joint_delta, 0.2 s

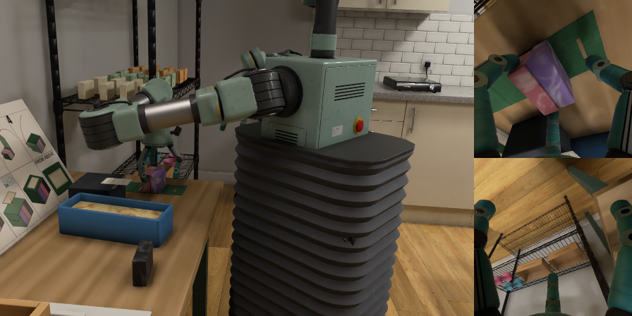R joints 93 26 -83 134 129 -113 77, 346 -61 921, 8 6 -99, 36 93 9, 142, tips 0 -82 147, 71 41 147, -71 41 147. L joints 68 53 -70 124 123 -122 149, 402 248 831, 0 0 -100, -78 -63 0, 91, tips 0 53 147, 47 -26 147, -47 -27 147. Torso joints 289. Base. Camera -595 983 1258, 65 -70 -29, -73 -69 4

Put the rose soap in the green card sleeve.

Rt500500500i500500500m500500500 L498499500501496501501485t500502500i488501499m511501500 B500500500
